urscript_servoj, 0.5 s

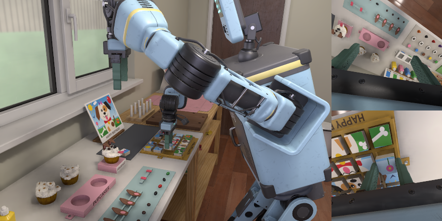R joints 84 55 -82 129 69 -89 90, 357 -222 48, 0 0 -100, 29 96 0, 36. L joints 137 32 -82 78 109 -115 52, 504 203 437, 0 0 -100, 0 100 0, 110. Torso joints 453. Base. Camera 365 1017 605, 1 -95 -30, -100 -1 2
servoj([1.4724, 0.9618, -1.4306, 2.2581, 1.2105, -1.5504, 1.5752]) # right
rq_move(171) # right
servoj([2.3998, 0.5503, -1.4287, 1.3539, 1.9041, -2.0155, 0.9096]) # left
rq_move(0) # left
set_torso([0.453])
set_base([0.000, 0.000, 0.0000])

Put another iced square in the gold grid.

servoj([1.4299, 0.9543, -1.4511, 2.2280, 1.1592, -1.5148, 1.5605]) # right
rq_move(174) # right
